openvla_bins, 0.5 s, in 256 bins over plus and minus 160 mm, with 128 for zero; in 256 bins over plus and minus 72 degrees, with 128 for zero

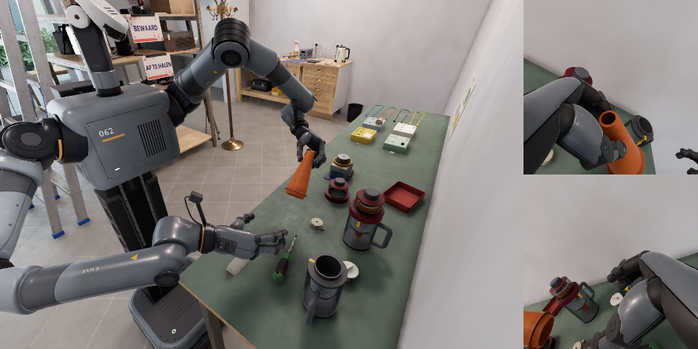R 9 132 598, 59 -13 80, 77 39 -50, 84, tips 17 -4 124, 28 97 125, 6 97 125, -13 40 66. L 146 -45 752, -34 80 -49, -94 -32 13, 26, tips 18 -25 123, 25 -67 125, 6 -68 124, -14 -42 57. Camera 686, 0 -83 -56

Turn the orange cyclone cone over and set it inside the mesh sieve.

101 117 137 154 149 115 224 128 128 128 128 128 128 128 128 128 128 128 128 100 154 71 108 137 155 32 128 128 128 128 128 128 128 128 128 128 128 128
